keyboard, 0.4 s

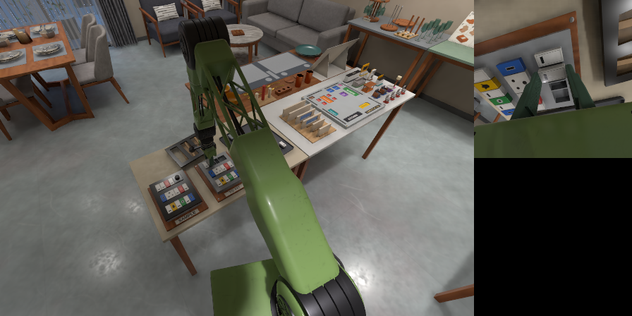R -154 928 780, 0 100 0, -55 0 84, 44. Head -11 49. Camera 987, 0 75 66, 100 0 0

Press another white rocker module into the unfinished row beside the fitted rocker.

> f22 x7
